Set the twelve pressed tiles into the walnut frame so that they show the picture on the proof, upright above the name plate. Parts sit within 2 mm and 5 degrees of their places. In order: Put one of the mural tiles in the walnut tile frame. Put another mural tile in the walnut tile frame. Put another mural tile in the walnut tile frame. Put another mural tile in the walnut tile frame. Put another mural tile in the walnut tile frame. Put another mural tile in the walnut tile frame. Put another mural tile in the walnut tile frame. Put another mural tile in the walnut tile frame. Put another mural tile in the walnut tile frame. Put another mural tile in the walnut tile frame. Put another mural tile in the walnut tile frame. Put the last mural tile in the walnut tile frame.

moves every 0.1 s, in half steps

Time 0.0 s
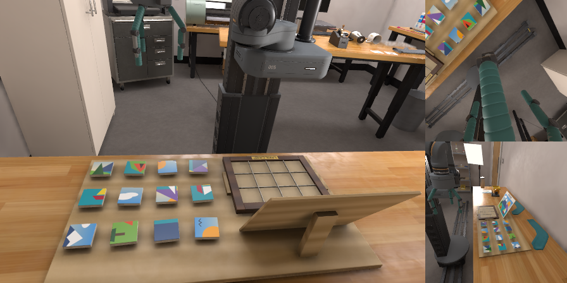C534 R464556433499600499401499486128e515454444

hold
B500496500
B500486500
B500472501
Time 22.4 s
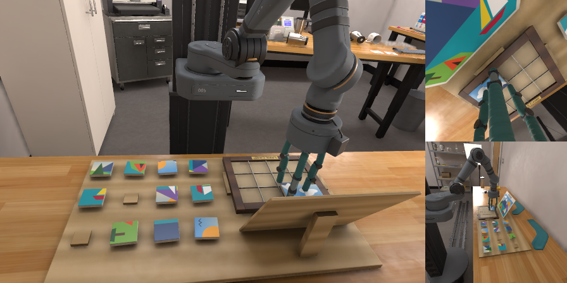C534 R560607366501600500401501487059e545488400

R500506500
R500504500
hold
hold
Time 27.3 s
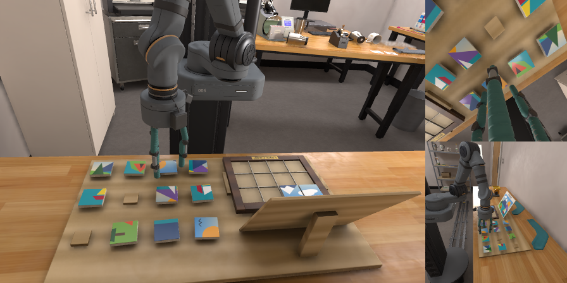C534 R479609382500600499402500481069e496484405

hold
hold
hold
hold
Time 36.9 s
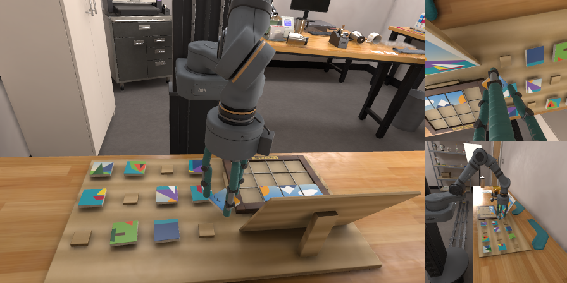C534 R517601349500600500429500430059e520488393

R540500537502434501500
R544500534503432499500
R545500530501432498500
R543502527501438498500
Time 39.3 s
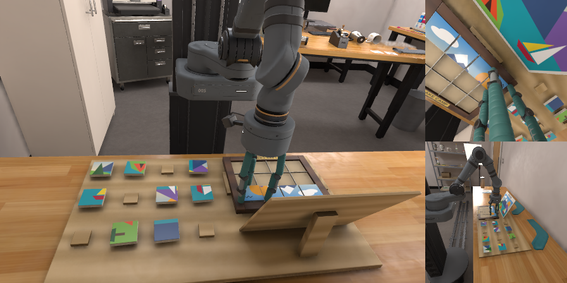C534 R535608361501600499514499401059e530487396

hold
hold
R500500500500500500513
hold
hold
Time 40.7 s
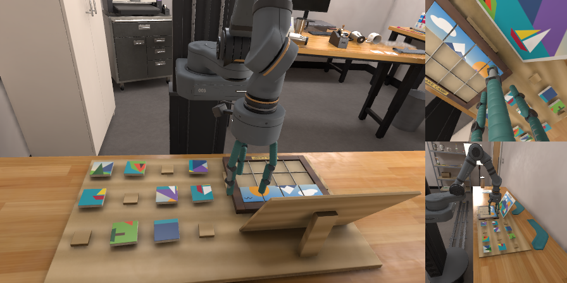C534 R527602362500600499514499401072e525483400

R405490515
R391496520
R384500521
R385502519502500501500
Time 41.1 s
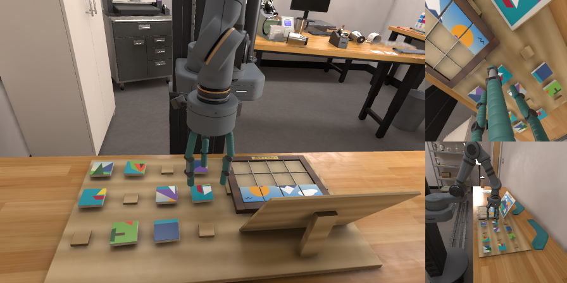C534 R503601366500600499514499401072e511481402

R382500520
R383500518
R382500520
R384500521e432506503
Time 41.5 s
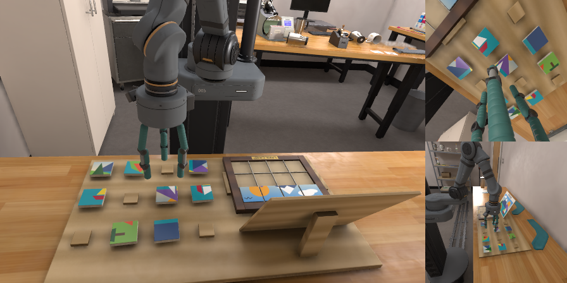C534 R477601370500600500515500401072e495481403

R382500520500502500500e432508503
R385500519e428510503
R389504516
R397510516
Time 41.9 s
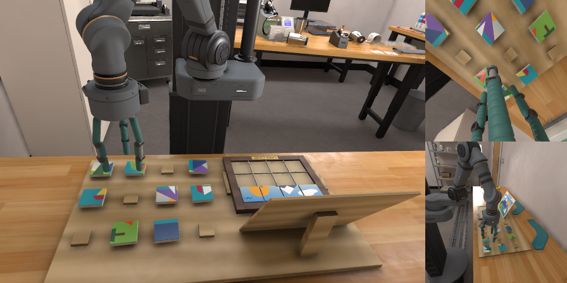C534 R452602374501600500514500401072e478483403

R416514514
R440514509
R463512504
R479510503
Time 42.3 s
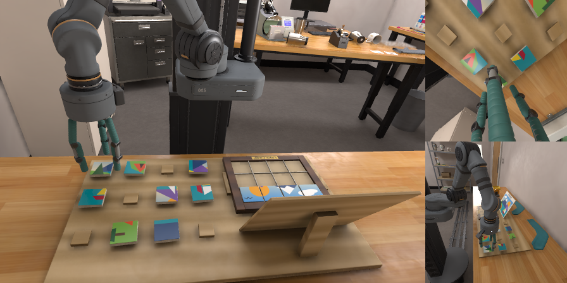C534 R441605376501600500514500401072e467486403

R491506500
hold
R500500500
hold
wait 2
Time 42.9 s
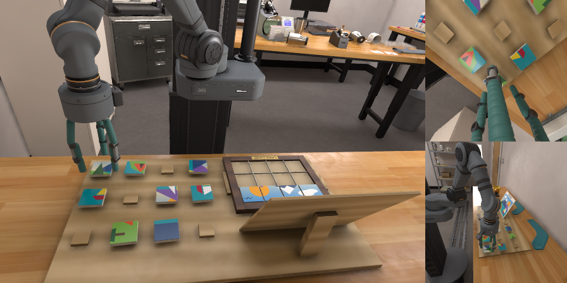C534 R440605376500600500514500401072e467486403

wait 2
R498508499500502500500
R496516500
R497518501500502500500
R498514499
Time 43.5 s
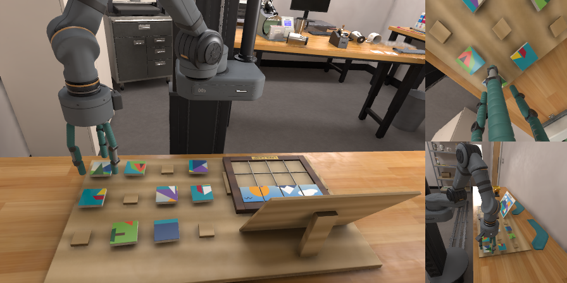C534 R439608376500600500512500401072e465488402

R500510500
R500506500
hold
hold
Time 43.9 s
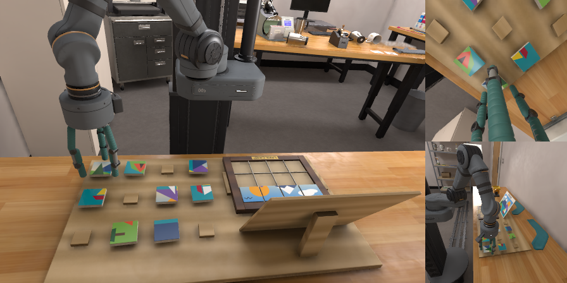C534 R439610376500600500512500401072e464488401

hold
R500500500500500500476
hold
hold
hold
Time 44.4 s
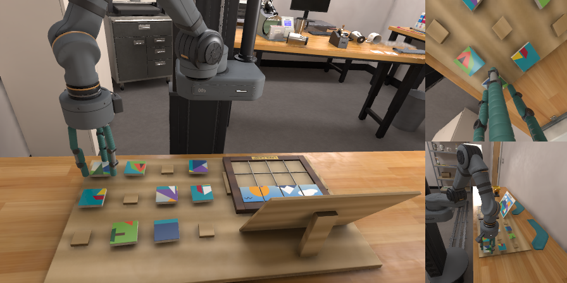C534 R439610376500600500512500401060e464488401

hold
hold
R500494500
R501484498
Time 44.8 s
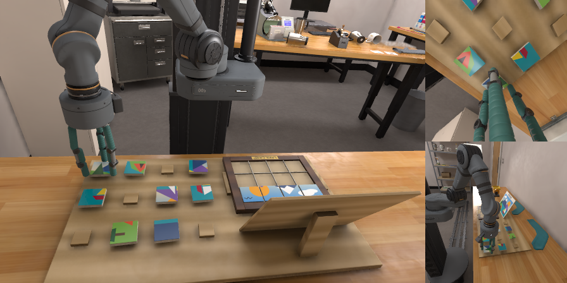C534 R439609376500600500512500401059e465488401

R511476501500506500500
R525474503500518500500
R546474502500532500500
R570478502502546501500
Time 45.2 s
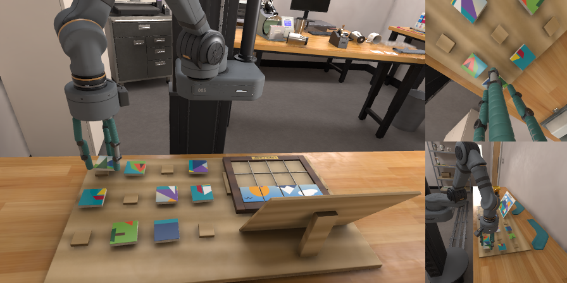C534 R443604376500600499503499400059e471484404

R589484504502558501500
R601492506502566501500
R606496506501570498500
R606498506501572498500
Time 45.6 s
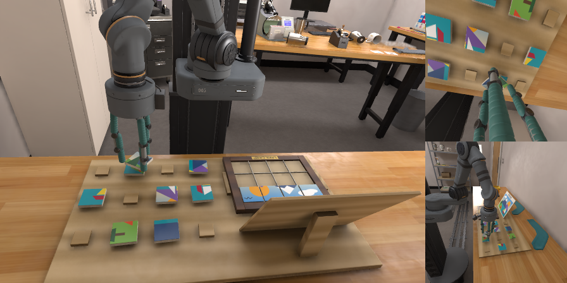C534 R465601377499600500453499412059e488481406

R606500506500572500500
R607500504500572500500
R608500505501572498500
R608500505501572498500
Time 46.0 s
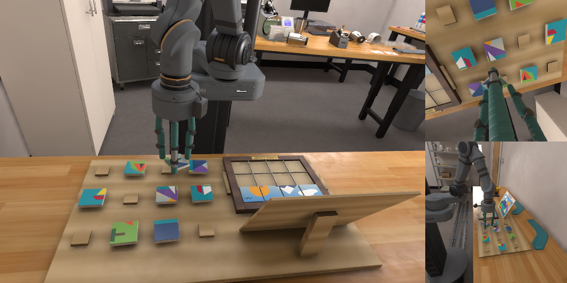C534 R489601378499600500414499449059e504479409

R606500506500574500500
R606500506500574500500
R606500506500572500500
R607500504501572498500
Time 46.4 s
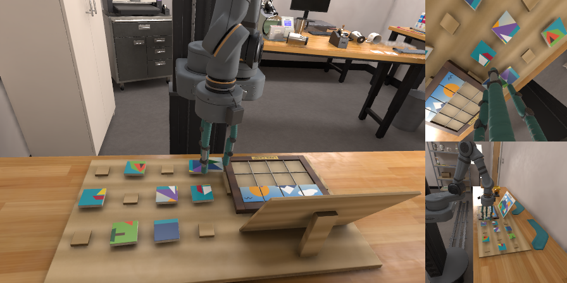C534 R512601379499600500400499501059e520479412

R607500504498574499500
R607500504498572499500
R607500504498572499500
R607500504498574499500
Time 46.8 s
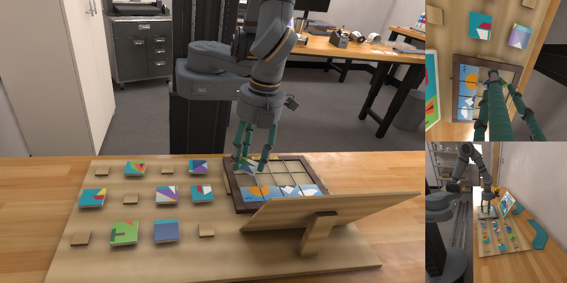C534 R536601380499600500415499552059e535480416

R607498504498574499500
R607498504498572499500
R600504503499570497500
R591510503499564497500
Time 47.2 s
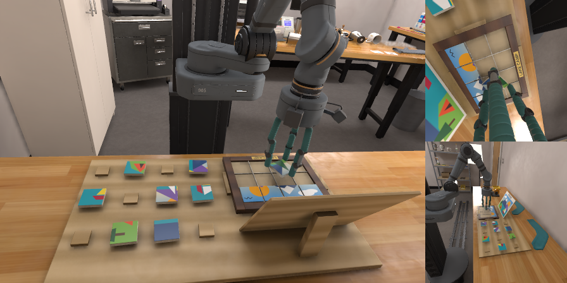C534 R559602382499600500454500589059e548483419

R576514503498552499500
R556516502498540499500
R537514502498526499500
R518510500498514499500
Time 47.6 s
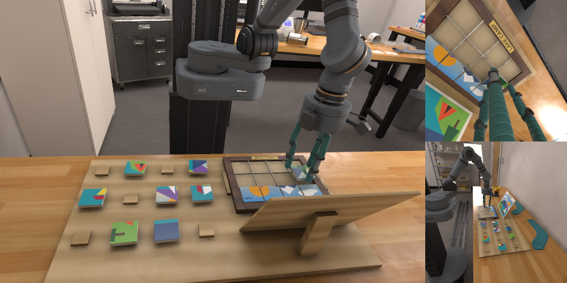C534 R572605382500600500484500599059e556487419

R507504499
hold
R500500500
hold
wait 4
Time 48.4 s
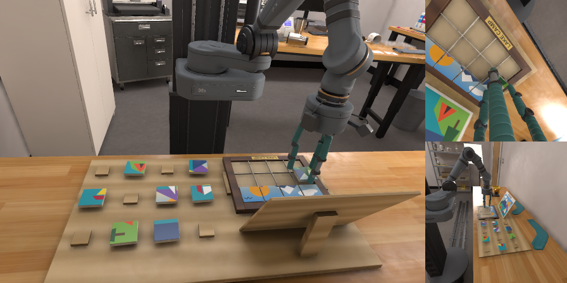C534 R573606382500600499486501599059e557488419

R500502500500502500500
R501506498
R499508497
R498510499
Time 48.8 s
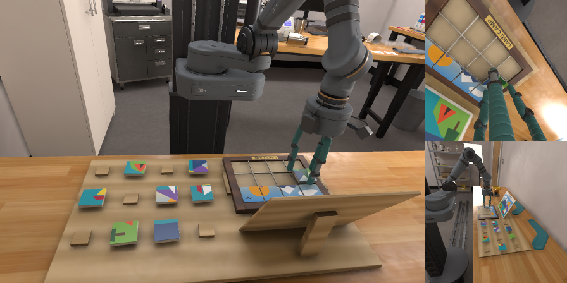C534 R573607382500600499486501599059e557488418

R500508500
R500506500
R500504500
R500504500501500498500
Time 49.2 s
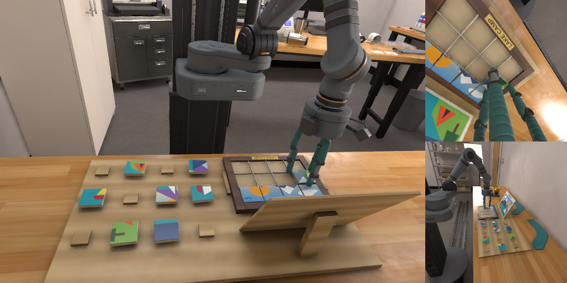C534 R573608382500600499487501599059e557489417

hold
hold
hold
R500500500500500500513
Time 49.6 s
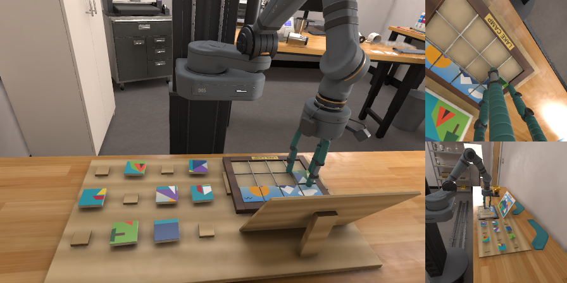C534 R573608382501600499487501599059e557489417

hold
hold
hold
hold
hold
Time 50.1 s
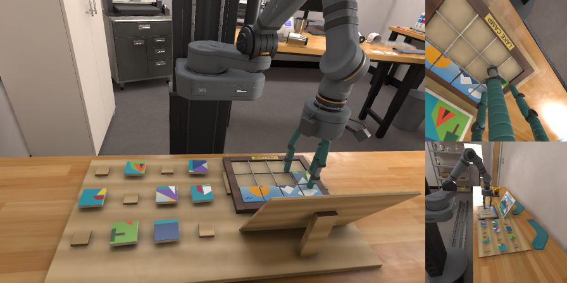C534 R573608382501600499487501599072e557489417

R500494500
R500484500
R489476495500494500500
R476472486500486500500
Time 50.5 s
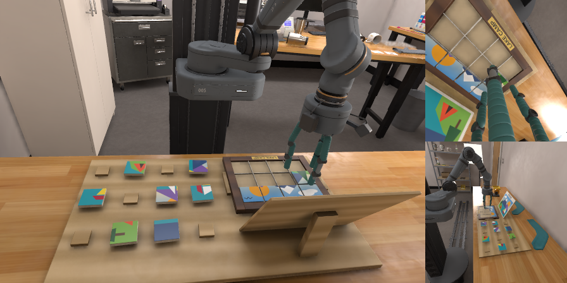C534 R571605381501600499484501599072e556487418

R455478474500476500500
R432484461502464501500
R412492452502454501500
R400496444502446501500
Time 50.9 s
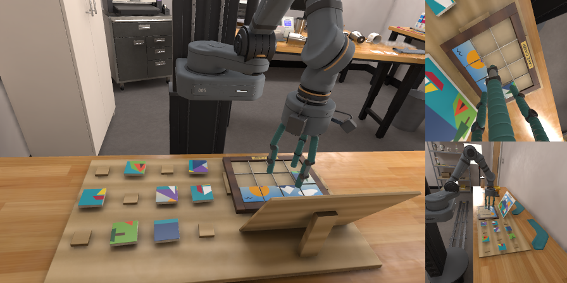C534 R556601372500600500456500590072e547485414

R394500443502444501500e442506455
R393500441500442500500
R393500441500442500500
R393500441500442500500
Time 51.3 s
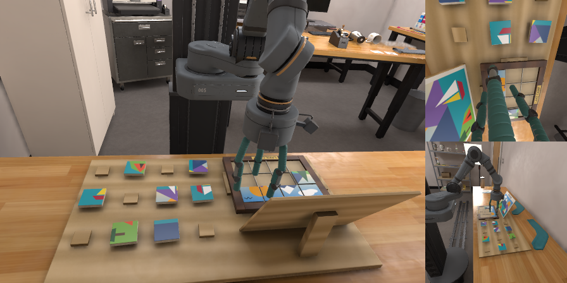C534 R532601359500600500422500563072e533487403

R393502441500442500500
R393500441500442500500
R393500441500442500500
R393500441498442499500
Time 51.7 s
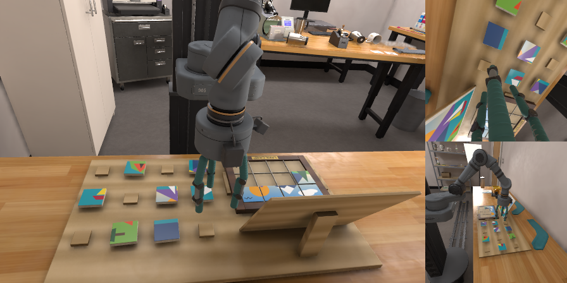C534 R509601346500600501403500524072e517490392

R397504442498444499500
R405508449498450499500
R425512458497458501500
R445514467497470501500
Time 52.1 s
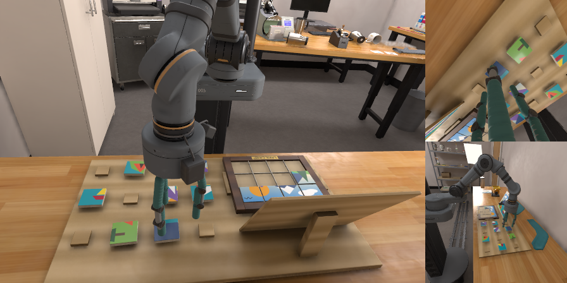C534 R490603335500600500401500489072e503495383

R466512479497480501500
R481510489498490499500
R491506496500496500500
hold
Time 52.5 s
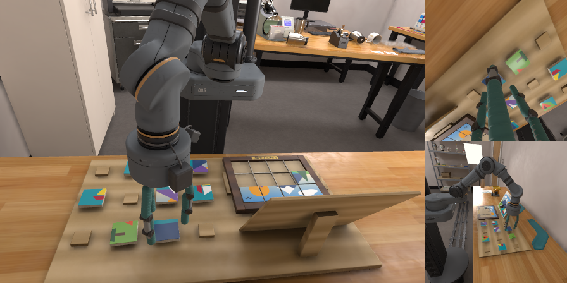C534 R486605333501600500402501482072e498498380

hold
hold
hold
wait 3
R503508499
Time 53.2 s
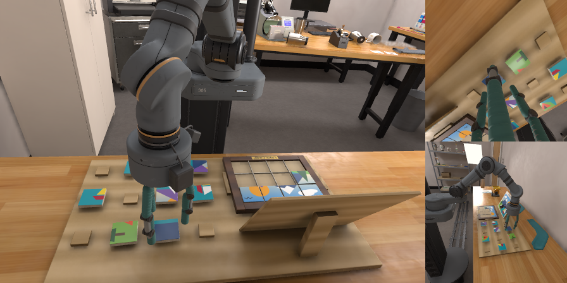C534 R486605333500600500402500482072e498498380

R503516499
R501518498
R500516500
R500510500
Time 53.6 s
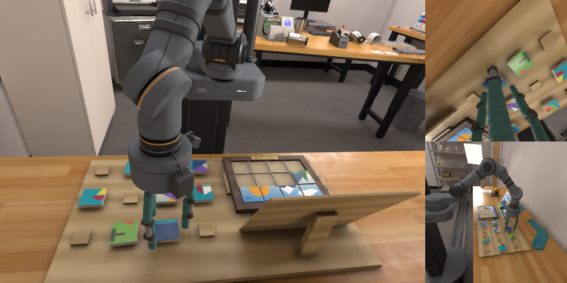C534 R486609333500600500402500482072e498500379

R500506500
hold
hold
hold
R500500500500500500476
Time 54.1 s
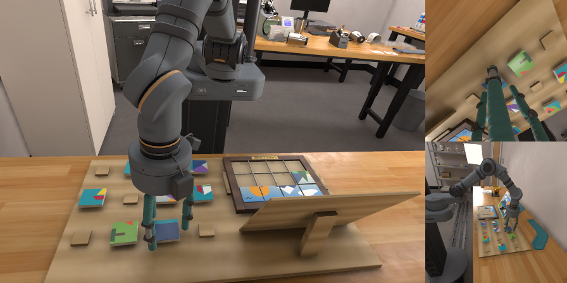C534 R486609333500600500402500482072e498500379

hold
hold
hold
hold
